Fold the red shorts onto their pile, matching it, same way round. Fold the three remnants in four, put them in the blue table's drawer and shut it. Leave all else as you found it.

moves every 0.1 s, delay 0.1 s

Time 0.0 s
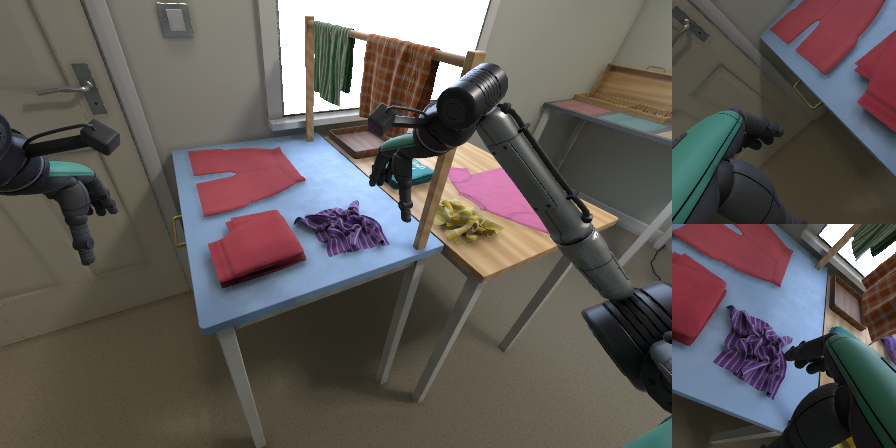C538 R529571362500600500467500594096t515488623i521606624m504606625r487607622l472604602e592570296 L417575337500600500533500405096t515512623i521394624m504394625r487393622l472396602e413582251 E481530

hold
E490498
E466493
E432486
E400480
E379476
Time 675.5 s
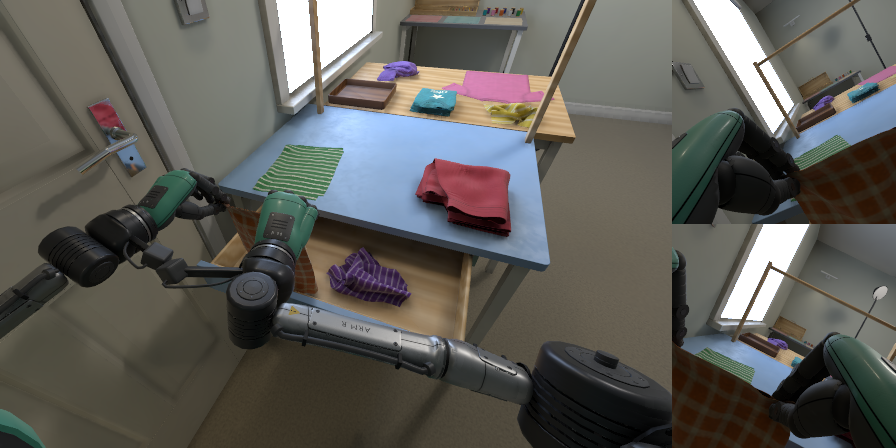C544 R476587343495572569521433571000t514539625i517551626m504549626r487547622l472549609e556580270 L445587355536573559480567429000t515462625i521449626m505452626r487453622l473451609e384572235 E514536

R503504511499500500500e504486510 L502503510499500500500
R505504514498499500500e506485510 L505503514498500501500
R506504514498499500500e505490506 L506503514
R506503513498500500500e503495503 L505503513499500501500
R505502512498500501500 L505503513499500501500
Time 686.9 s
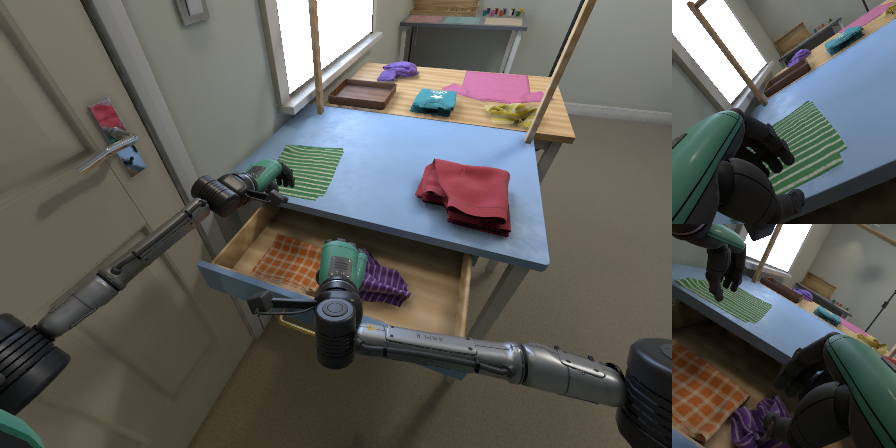C544 R495616338489586550519453586024t515527625i521566625m504566625r488567622l472569609e576576268 L469611395525587542475548416025t515473624i521433625m504433625r488434621l472431609e407581280 E514536

R511499484507501499500e511504493 L522504532
R511499484507502499500e510504492 L522503533
R511499484506502500500e509503492 L522503533500500500500
R510500485505501500500 L521503530
R506500491504500499500 L513502518
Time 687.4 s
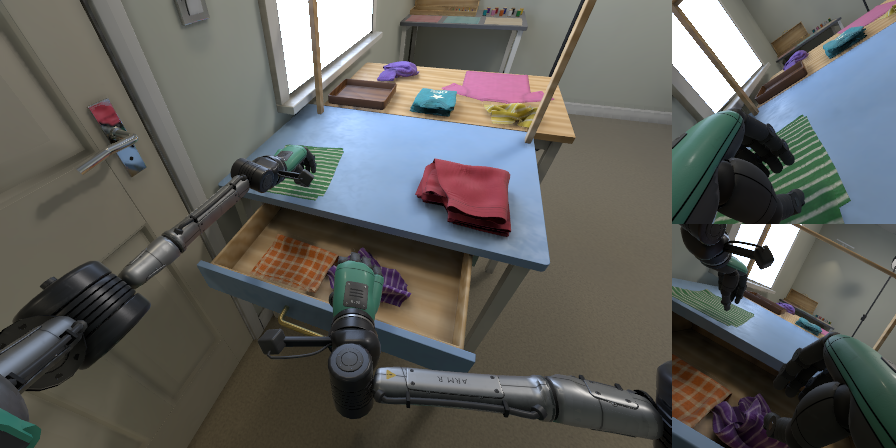C544 R501615330492579560521442579024t515527625i521566625m504566625r488567622l472569609e582578264 L481613413525587542475547416025t515473624i521433625m504433625r488434621l472431609e426577295 E514536

hold
R499499500500500500500 L498500501
R499499500
L500500500
hold
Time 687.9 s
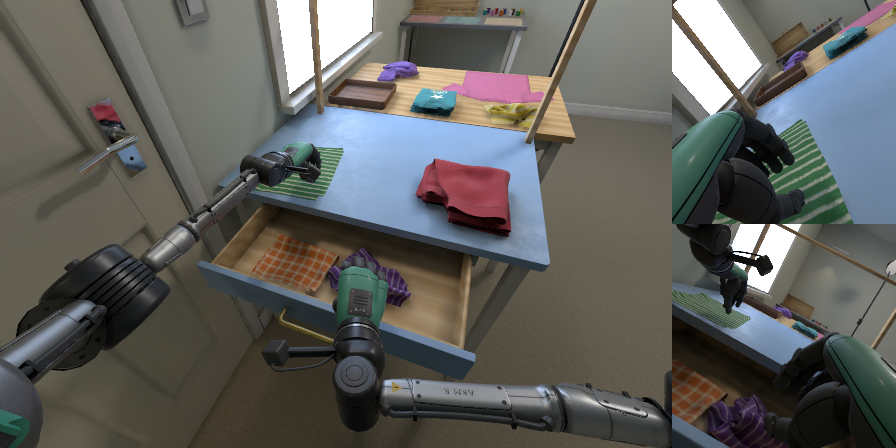C544 R502615328492578562520441578024t515527625i521566625m504566625r488567622l472569609e584579263 L483613416524587542475548416025t515473624i521433625m504433625r488434621l472431609e432574299 E514536

hold
B503500500
B510500500
B518500500
B523500500
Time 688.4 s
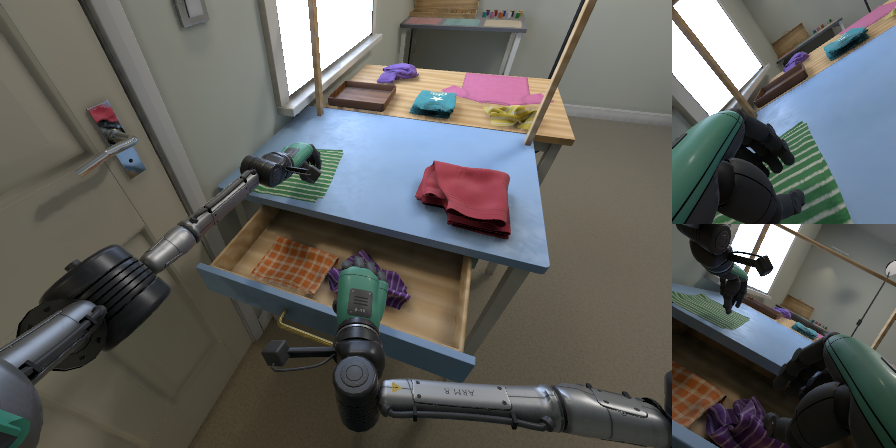C544 R502615329492578562520440578024t515527625i521566625m504566625r488567622l472569609e584579263 L484613417524587543475548416025t515473624i521433625m504433625r488434621l472431609e432574299 E514536

B522500500
B516500500
hold
hold
hold
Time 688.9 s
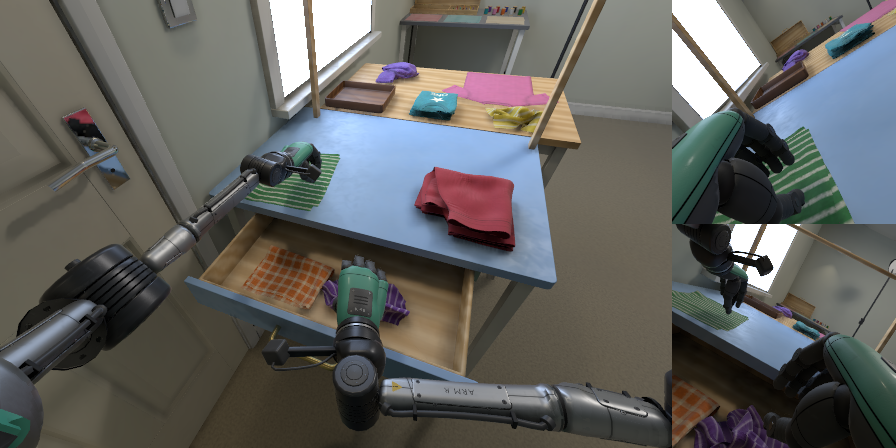C544 R502616328492578562521441578024t515527625i521566625m504566625r488567622l472569609e584579262 L483614416524588542475547416025t515473624i521433625m504433625r488434621l472431609e432574298 E514536

hold
hold
hold
hold
hold
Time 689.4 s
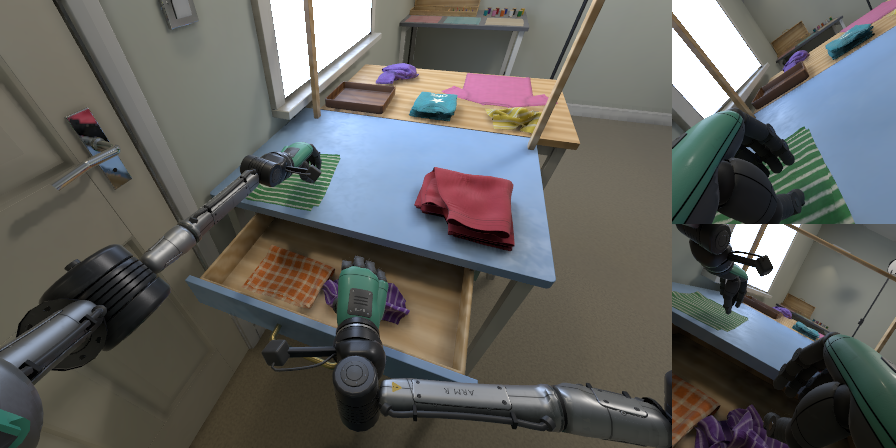C544 R502615328492578562521441578024t515527625i521566625m504566625r488567622l472569609e584579263 L483614416524587542475547416025t515473624i521433625m504433625r488434621l472431609e432574298 E514536

L500503500
L501508502
L502511503
L502509503
L501506502
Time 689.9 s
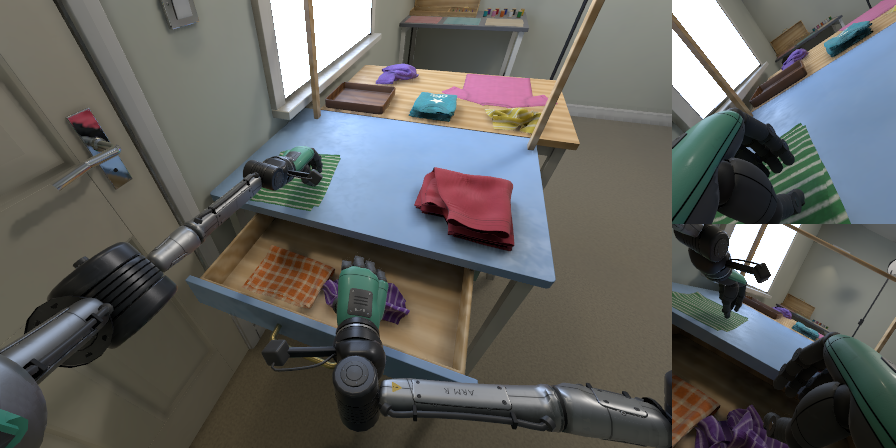C544 R502615328492578562521441578024t515527625i521566625m504566625r488567622l472569609e584579263 L484617417524587542475548416025t515473624i521433625m504433625r488434621l472431609e434574299 E514536

L500504501
L499503500
L500503500
hold
hold
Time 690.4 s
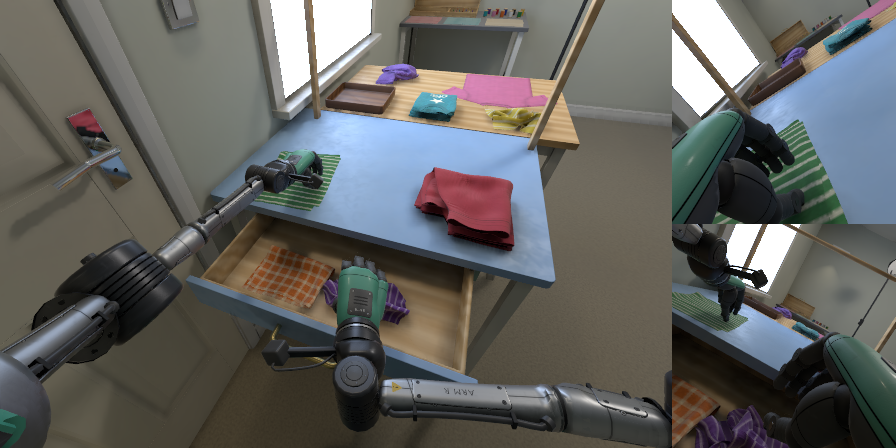C544 R502615328492578562520441578024t515527625i521566625m504566625r488567622l472569609e584579263 L484619418524587542475548416024t515473624i521433625m504433625r488434621l472431609e436574300 E514536

hold
L503501496
L505500492
L507500490
L507500490
L507500491
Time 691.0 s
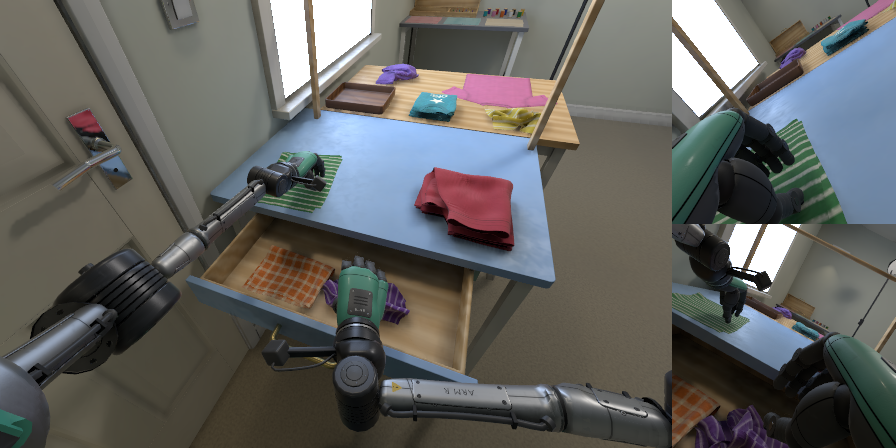C544 R502615328492578562520441578024t515527625i521566625m504566625r488567622l472569609e584579263 L486619415524587542475548416023t515472624i521433625m504433625r488434621l472431609e435576298 E514536

L506500491
L507500491t500502500
L507500491
L507500491
L507500491t500502501
